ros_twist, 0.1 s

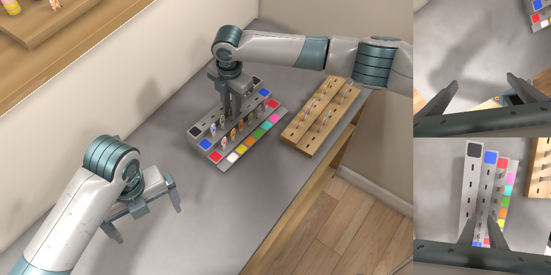R 716 -38 102, 0 0 -100, -96 -29 0, 28. L 471 316 213, 0 0 -100, 0 -100 0, 128. Base. Camera 123 288 952, 53 -21 -82, -47 -88 -8

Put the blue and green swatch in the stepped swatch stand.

right_twist: {linear: {x: -0.001, y: 0.002, z: 0.102}, angular: {x: 0.00, y: 0.00, z: 0.00}}
right_gripper: {position: 0.028}
left_twist: {linear: {x: 0.000, y: 0.000, z: 0.000}, angular: {x: 0.00, y: 0.00, z: 0.00}}
left_gripper: {position: 0.128}
cmd_vel: {linear: {x: 0.000, y: 0.000}, angular: {z: 0.00}}
